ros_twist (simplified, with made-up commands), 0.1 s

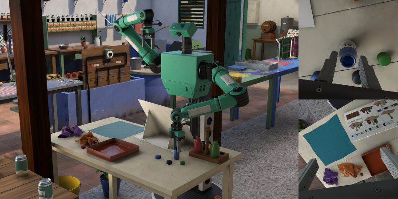R 304 -134 621, -4 0 -100, 30 96 -1, 110. L 531 306 63, -1 0 -100, 35 94 0, 37. Base. Camera 2198 1655 887, -71 -67 -24, -68 73 -1

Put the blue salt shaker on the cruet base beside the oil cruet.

right_twist: {linear: {x: 0.000, y: 0.000, z: 0.000}, angular: {x: 0.00, y: 0.00, z: 0.00}}
right_gripper: {position: 0.110}
left_twist: {linear: {x: 0.000, y: 0.000, z: 0.000}, angular: {x: 0.00, y: 0.00, z: 0.00}}
left_gripper: {position: 0.000}
cmd_vel: {linear: {x: 0.000, y: 0.000}, angular: {z: 0.00}}
